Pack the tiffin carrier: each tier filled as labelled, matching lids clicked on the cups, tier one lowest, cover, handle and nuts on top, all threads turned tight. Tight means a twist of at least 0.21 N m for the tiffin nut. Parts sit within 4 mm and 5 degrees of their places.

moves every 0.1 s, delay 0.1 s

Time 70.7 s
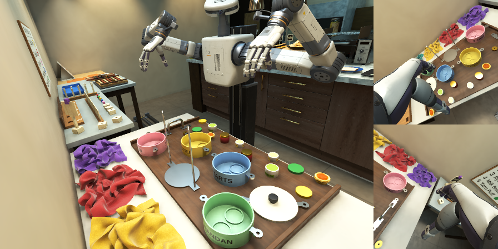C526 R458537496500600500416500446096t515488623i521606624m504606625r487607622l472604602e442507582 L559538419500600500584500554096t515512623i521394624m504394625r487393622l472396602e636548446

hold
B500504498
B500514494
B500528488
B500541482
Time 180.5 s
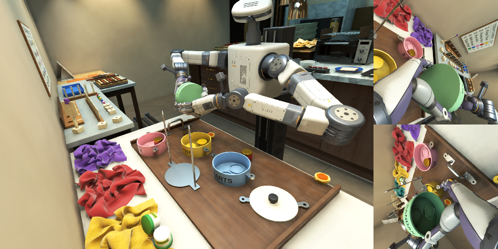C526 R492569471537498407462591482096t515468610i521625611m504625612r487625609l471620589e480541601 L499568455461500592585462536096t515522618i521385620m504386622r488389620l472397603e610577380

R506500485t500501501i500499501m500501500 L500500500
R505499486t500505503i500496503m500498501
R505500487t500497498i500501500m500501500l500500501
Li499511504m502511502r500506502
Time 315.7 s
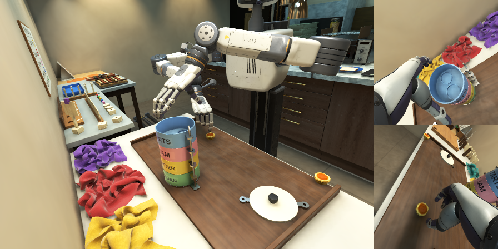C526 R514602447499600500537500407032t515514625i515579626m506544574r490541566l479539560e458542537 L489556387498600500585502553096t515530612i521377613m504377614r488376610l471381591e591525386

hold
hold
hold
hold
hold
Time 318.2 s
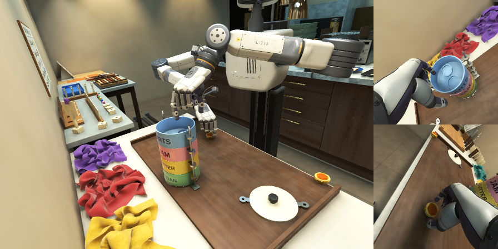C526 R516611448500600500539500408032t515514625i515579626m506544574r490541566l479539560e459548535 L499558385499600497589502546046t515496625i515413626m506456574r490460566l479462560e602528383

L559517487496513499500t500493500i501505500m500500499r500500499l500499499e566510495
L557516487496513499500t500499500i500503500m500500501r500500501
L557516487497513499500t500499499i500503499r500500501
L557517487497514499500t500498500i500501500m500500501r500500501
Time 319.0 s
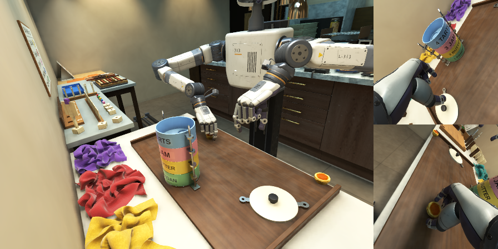C526 R517613448500600500539500408032t515514625i515579626m506544574r490541566l479539560e459548535 L544571376498599487599504511034t515488625i515420626m506456575r490460566l478461559e650535387

L557516487496513499500t500499500i500498500e549501528
Re499499499 L557517487496513498500m500500501r500500501
L558517486496514498500l500500501
L557515486497514499500e537493530
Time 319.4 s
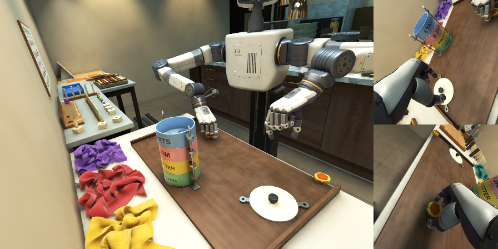C526 R517614448499600500539500408032t515514625i515579626m506544574r490541566l479539560e459549535 L567577371496598482600503494031t515486625i515422625m506456574r490460566l479461559e670535399

L555519487497513499500e532496528
L551526488496513499500e525498525
L542536490496511499500
L526547494
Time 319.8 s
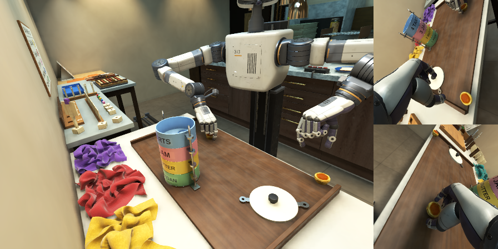C526 R517613448499600500539500408032t515514625i515579626m506544574r490541566l479539560e459548535 L588584367494597478597501476032t515486625i515421625m506456574r490460566l479461560e683533411

L512551497
L503543499
L501530500
L500515501500501500500
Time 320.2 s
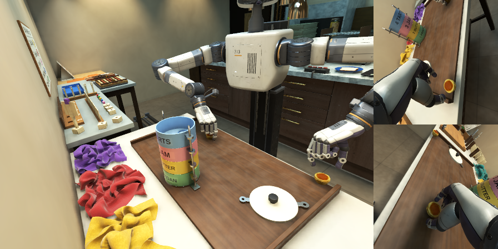C526 R517613448499600500539500408032t515514625i515579626m506544574r490541566l479539560e459548535 L595602365493597477596500471032t515486625i515421625m506456574r490460566l479461560e684532412

hold
hold
L500507500
L501514500
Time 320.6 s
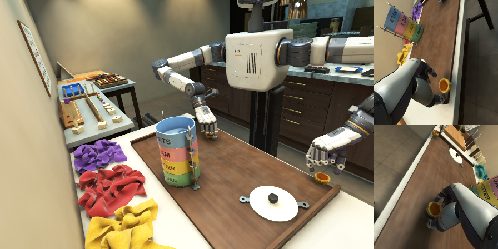C526 R517613448499600500539500408032t515514625i515579626m506544574r490541566l479539560e459548535 L595606366493597477595500470032t515486625i515421625m506456574r490460566l479461560e683532411

L502518500
L501516500
L500510500
hold
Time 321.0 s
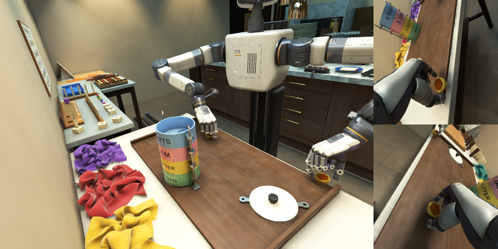C526 R517613448499600500539500408032t515514625i515579626m506544574r490541566l479539560e459548535 L596612365493597477595500470032t515486625i515421625m506456574r490460566l479461560e682533410

hold
hold
Lt500489500i500511500
Lt500495500i500504500m500500499r500500499l500500499
Lt500496500i500503500m500499500r500500499l500501500
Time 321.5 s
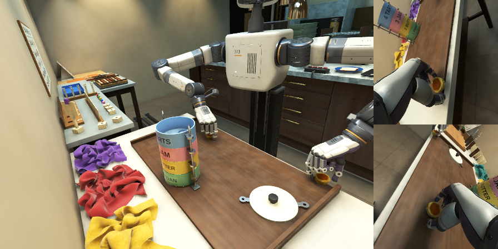C526 R517613448499600500539500408032t515514625i515579626m506544574r490541566l479539560e459548535 L596613366493597477595500470026t515482625i515426626m506456574r490460566l479461560e682533409

Lt500499500i500502500m500500501
Lt500495499i500507499m500500499r500500499l500500499
Lm500500497r500500497l501500497
L500494500t500494499m500500497
L499482500m500500497r500500497l501499497
L498466501m500500497r500499498
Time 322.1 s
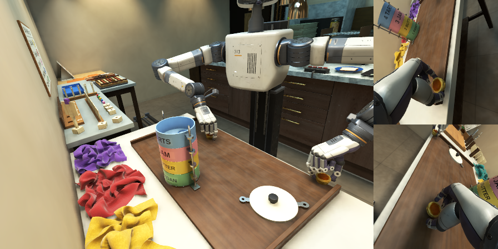C526 R517613448499600500539500408032t515514625i515579626m506544574r490541566l479539560e459548535 L596613366493597477595500470022t515479624i515428625m506456572r490460563l479461557e682533410

L496452501m500500497r500499498l500499498
L493443501
L490441502e502502502
L485442503e497503497
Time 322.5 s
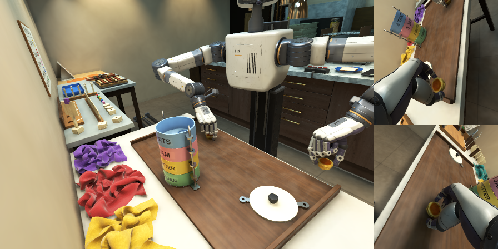C526 R517613448499600500539500408032t515514625i515579626m506544574r490541566l479539560e459548535 L594596366493597477595500470021t515479624i515428625m506456569r490459561l479460555e684532413

L480442503e491504490
L475445504
L469448505
L463452506
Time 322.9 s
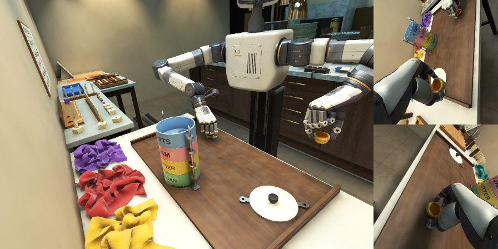C526 R517613448499600500539500408032t515514625i515579626m506544574r490541566l479539560e459548535 L587573367493597477595500470021t515478624i515429625m506456568r490459561l479460555e682533409

L457458507500503500500i501505499m500500499r500499499
L451464508500506500500
L448471508500508500500
L445477509500509500500e447494471
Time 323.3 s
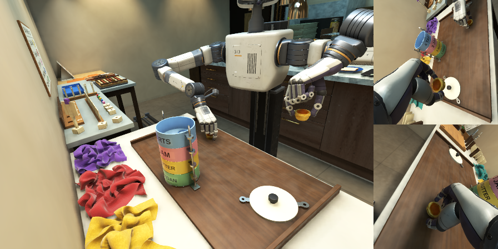C526 R517613448499600500539500408032t515514625i515579626m506544574r490541566l479539560e459548535 L571556369492597477594500467020t515478624i515429625m506456568r490459560l479460555e668533397

L443482510500509500500e445492475
L441488510500509500500e445493479
L440493510500508501500e444494483
L439497510500507501500
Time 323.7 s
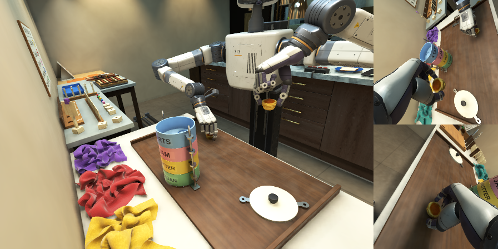C526 R517613448499600500539500408032t515514625i515579626m506544574r490541566l479539560e459548535 L549548372490597479590499456020t515478624i515430625m506456567r490458560l479460555e647531386

L440499510500506501500
L440500511499506500500
L439500511499507500500
L439500511499507500500
